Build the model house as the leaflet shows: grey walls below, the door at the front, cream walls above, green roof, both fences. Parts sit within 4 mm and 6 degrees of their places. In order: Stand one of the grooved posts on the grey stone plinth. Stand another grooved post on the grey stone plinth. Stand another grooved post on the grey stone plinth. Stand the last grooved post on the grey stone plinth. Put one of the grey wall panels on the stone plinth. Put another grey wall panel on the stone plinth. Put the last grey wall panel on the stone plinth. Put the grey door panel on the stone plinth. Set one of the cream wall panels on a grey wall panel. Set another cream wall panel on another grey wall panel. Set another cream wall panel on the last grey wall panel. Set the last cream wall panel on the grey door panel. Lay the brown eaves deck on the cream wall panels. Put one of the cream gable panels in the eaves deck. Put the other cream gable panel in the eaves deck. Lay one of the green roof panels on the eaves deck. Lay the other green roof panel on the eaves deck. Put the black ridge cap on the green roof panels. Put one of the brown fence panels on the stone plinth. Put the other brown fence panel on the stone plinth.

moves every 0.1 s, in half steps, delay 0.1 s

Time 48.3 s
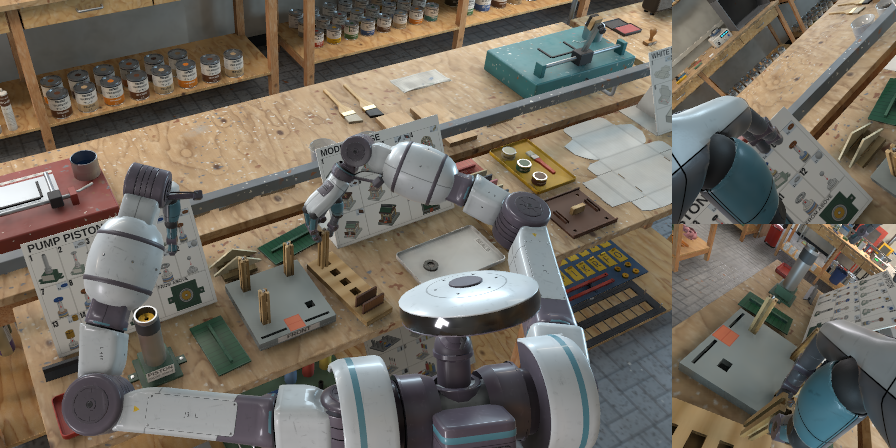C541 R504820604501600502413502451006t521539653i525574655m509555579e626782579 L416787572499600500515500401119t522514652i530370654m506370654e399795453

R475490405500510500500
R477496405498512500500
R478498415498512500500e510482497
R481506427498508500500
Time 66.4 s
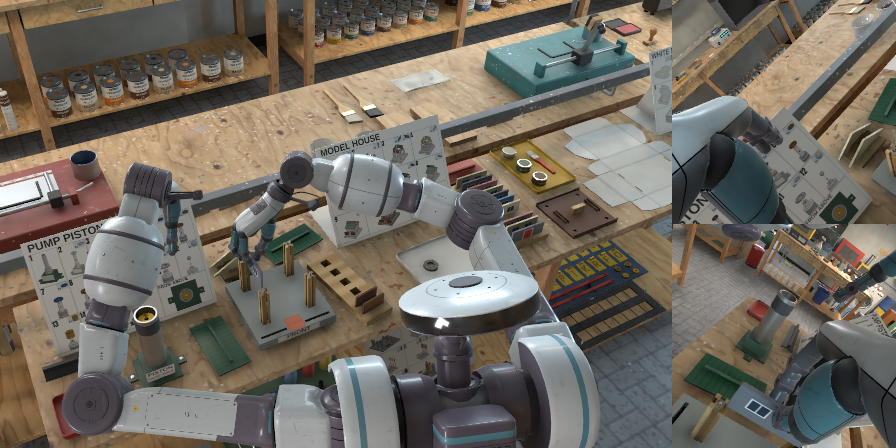C541 R461811575491600496413490451001t521548653i533569655m509569655e595779576 L415786572499600500515500401119t522514652i530370654m506370654e399795453

R500504498500500498500
R500502500
hold
hold
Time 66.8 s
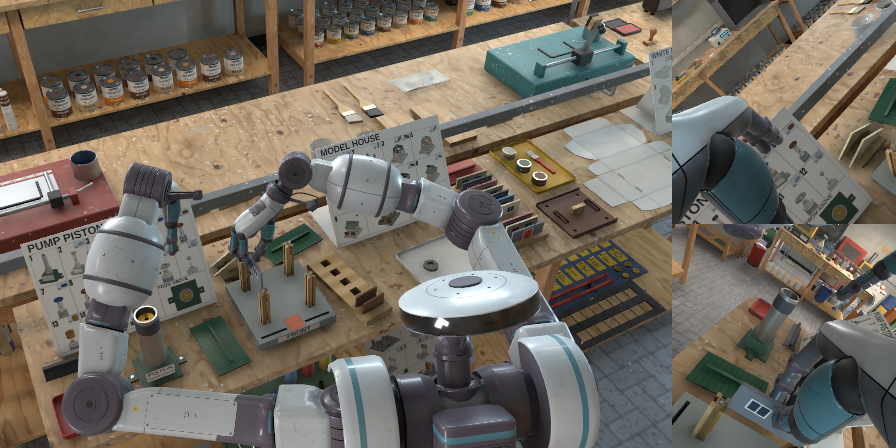C541 R461812575492600496413491451001t521548653i533569655m509569655e595780576 L415786572499600500515500401119t522514652i530370654m506370654e399795453

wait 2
R502502498
R502504498e504494500
R500508500 Le500502502
R500508500
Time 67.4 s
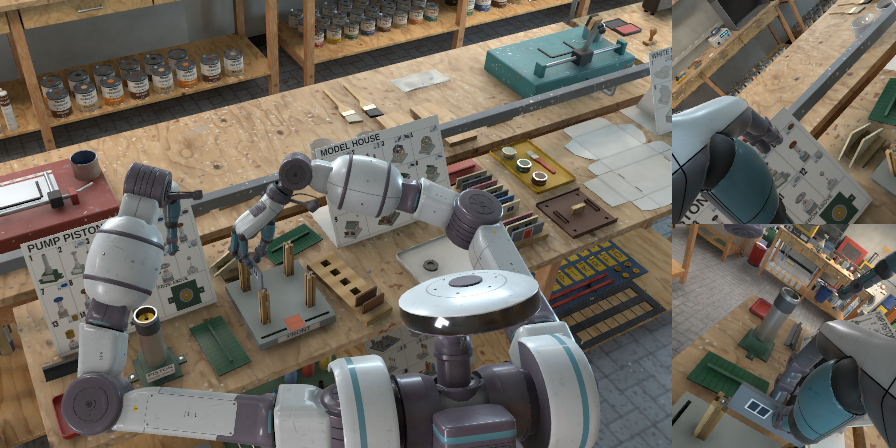C541 R461812575492600496413491451001t521548653i533569655m509569655e595779576 L415786572499600500515500401119t522514652i530370654m506370654e399795453

R500510500
hold
R500502500
hold
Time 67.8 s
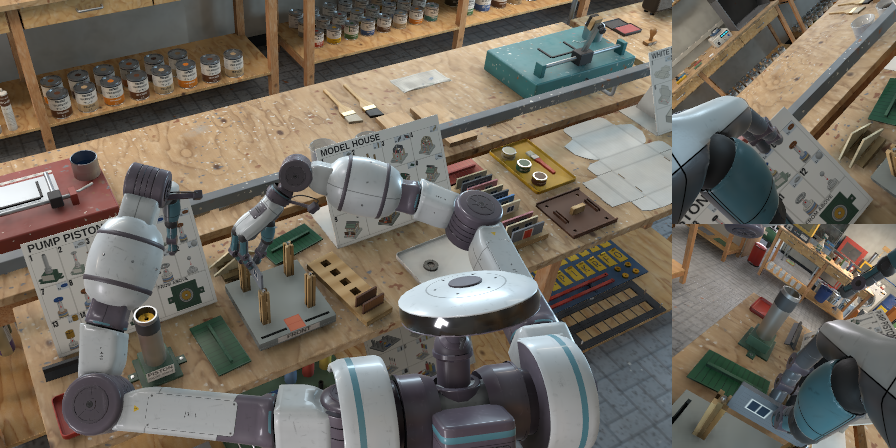C541 R461814575492600496413491451001t521548653i533569655m509569655e595780576 L415786572499600500515500401119t522514652i530370654m506370654e399796454

hold
R500510500
R500520500
R500530500e502512502
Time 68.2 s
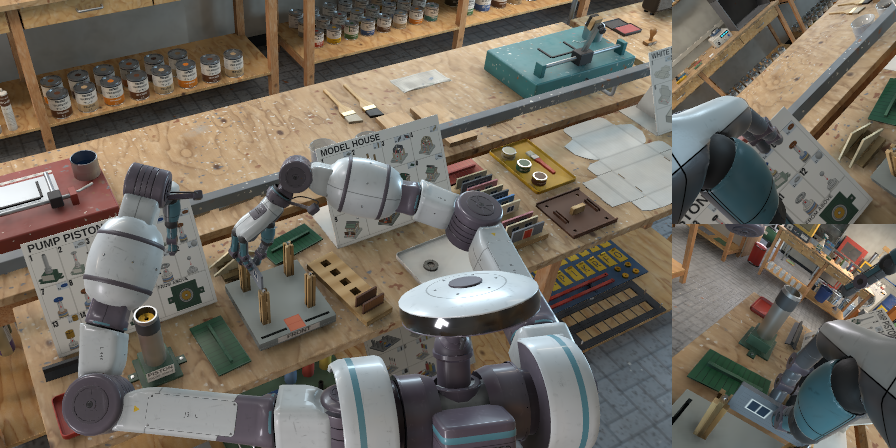C541 R461816575492600496413491451001t521548653i533569655m509569655e595782576 L415786572499600500515500401119t522514652i530370654m506370654e399796454

R500538500e502512502
R500546500
R500552502
R500558502
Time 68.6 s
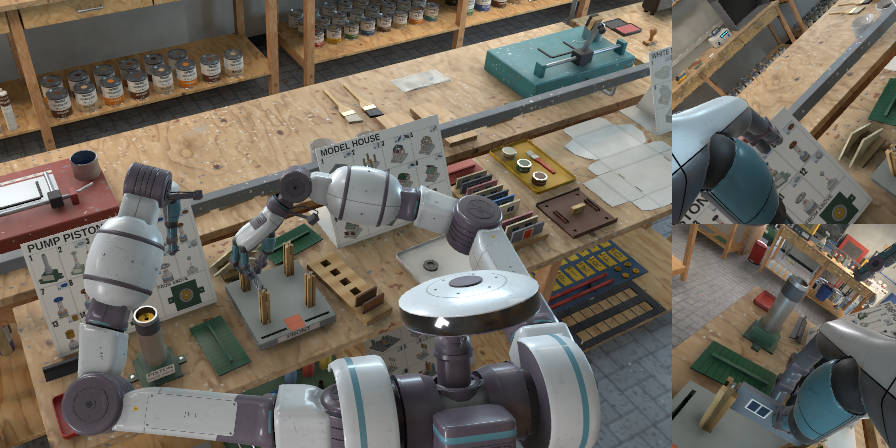C541 R461825575492600496413491451001t521548653i533569655m509569655e596786577 L415786572499600500515500401119t522514652i530370654m506370654e399795453

R500556502
R500550500e502524502
R500542500e500518502
R500534500e500518500
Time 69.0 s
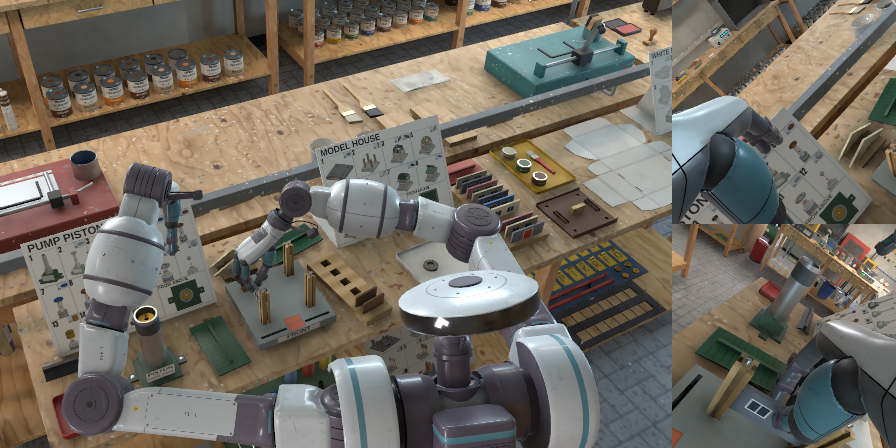C541 R461836575492600496413491451001t521548653i533569655m509569655e596792577 L415787572499600500515500401119t522514652i530370654m506370654e399796454

R500526502e500514500
R500516500e500510500
R500512500e500508500
R500504502500500500500e498500500
